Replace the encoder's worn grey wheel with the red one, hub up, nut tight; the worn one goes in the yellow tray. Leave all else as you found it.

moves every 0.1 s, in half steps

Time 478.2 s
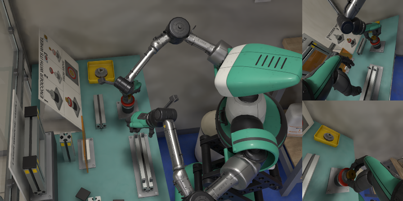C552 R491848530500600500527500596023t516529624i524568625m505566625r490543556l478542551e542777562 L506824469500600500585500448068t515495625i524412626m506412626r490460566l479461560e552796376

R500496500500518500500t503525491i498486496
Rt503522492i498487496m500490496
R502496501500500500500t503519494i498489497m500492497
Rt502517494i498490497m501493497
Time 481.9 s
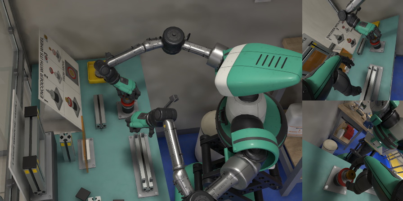C552 R491848530500600498600500498038t515520624i524573625m506573625r490540566l478539559e538791562 L506824469500600500585500448068t515495625i524412626m506412626r490460566l479461560e552796376

R501500503504462501500
hold
hold
R500498500500500500500
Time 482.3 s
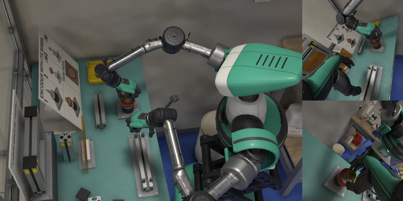C552 R491848531500600500598500521038t515520624i524573625m506573625r490540566l478539559e538788560 L506824469500600500585500448068t515495625i524412626m506412626r490460566l479461560e552796376

hold
Rt500501500i500499500m500499500
R500500500500502500500t500505500i500495500m500495500
R500500500500504500500
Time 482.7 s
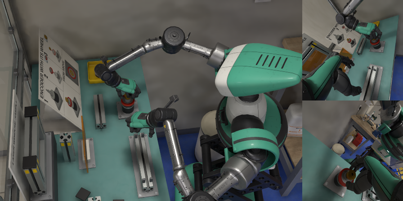C552 R491848531500600500598500521035t516522624i524572625m506572625r490540566l478539559e538788560 L506824469500600500585500448068t515495625i524412626m506412626r490460566l479461560e552796376

R500500500500506500500t499504500i500495500m500495500
R500500500500508500500t499504500i500498500m500496500
R500500500500514500500t500501500m500499500
R500500500500522500500t502517496i499491498m500492497r500500498l501500499
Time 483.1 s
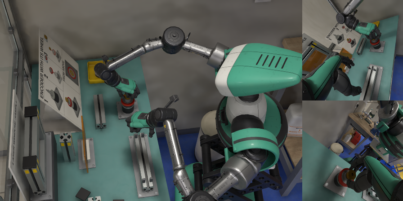C552 R491848531500600500599500515027t515526624i524569626m506568626r490540566l478539559e538789560 L506824469500600500585500448068t515495625i524412626m506412626r490460566l479461560e552796376

R500500500500552500500t504532487i497483495m499485493r500500497l501500497e505504518
R500498500500588500500t505538482i497479492m499482491r500500497
R502498501499608502500t504534485i497482493m500485493r500500497l501500497e526504567
R503498499499614502500t503532487i497480494m500484494r500500497e541496582
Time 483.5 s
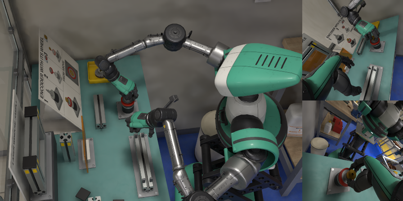C552 R490848531500600500592500460022t515529624i524567625m506565624r490540562l479539556e541790568 L506824469500600500585500448068t515495625i524412626m506412626r490460566l479461560e552796376

R503498499499614502500t503529488i497483495m500486495r500500497l500500498
R503498499497614501500t503525491i498486496m500488496r500500497l500500498e564490591
R503498499497614501500t502520493i498489497m500492497l500500498
R504498498497614501500t501514496i498492498m500495498r500501497l500501498e578484581
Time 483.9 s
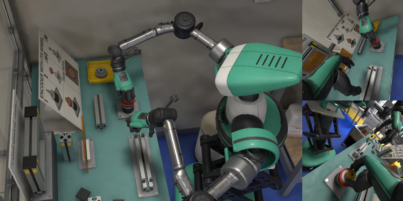C552 R490848531500600501532501405023t515528624i525566625m506565625r490540559l479539554e553788586 L506824469500600500585500448068t515495625i524412626m506412626r490460566l479461560e552796376

R504498498499614502500t501510498i498495499m500497499l500501498
R502498497499614502500t502508498i499496499m500498499e576474552
R501498498499604502500t503510498r499501499l500501499
R501498498499588502500t504514497i499495499m500496499
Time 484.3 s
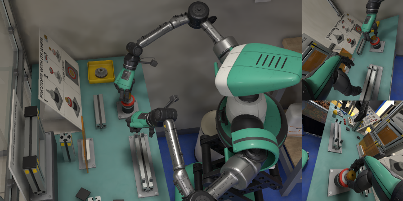C552 R491848531501600500453501412025t513526624i524566625m506566625r490541557l479541552e568783597 L506824469500600500585500448068t515495625i524412626m506412626r490460566l479461560e552796376

R501498498501580503500t504520495i499492498m500493498r500502499e529452501
R502498497501576503500t505524492i498489497m500491497l500501500e518458495
R502498497502572501500t505523493i498490497e507482497
R502500497502572501500t505520494e496504499
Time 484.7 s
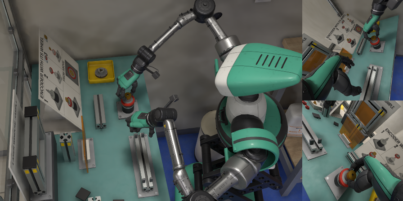C552 R491848531501600499413500450023t513527624i524566625m506566625r490543556l478542551e572776598 L506824469500600500585500448068t515495625i524412626m506412626r490460566l479461560e552796376

R502500497502580501500t505517496i499491498m500492498e482520497
R501498496502594501500t505516496i499492498m500493498e463518484
R499498497502604501500t506514496i499493498
R501498496502610501500t505512497i499494498m500494498
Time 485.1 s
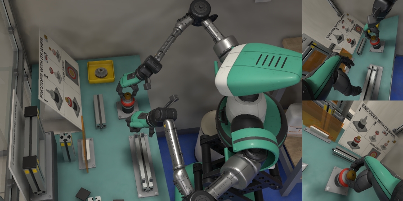C552 R491848531500600499401501514024t513527624i524566625m506566625r490543556l478542551e566779594 L506824470500600500585500448068t515495625i524412626m506412626r490460566l479461560e552796376

R501498496503614499500t505510498i499494499m500495499e424472420
R499498497503614499500
R499498497503614499500t504511497i498493498m500494498e431488410
R499498497503614499500m500495498e439488406
